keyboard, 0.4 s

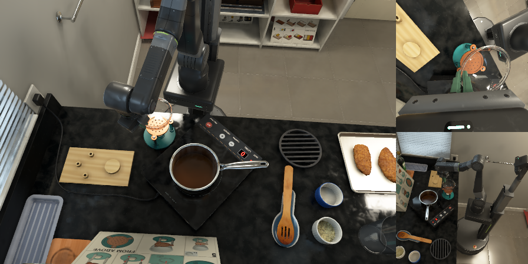R -174 822 459, 11 98 17, 55 -20 81, 3. Base. Camera 1010, 2 89 46, 100 -3 0

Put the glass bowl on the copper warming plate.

> d3 f4 s1 x3
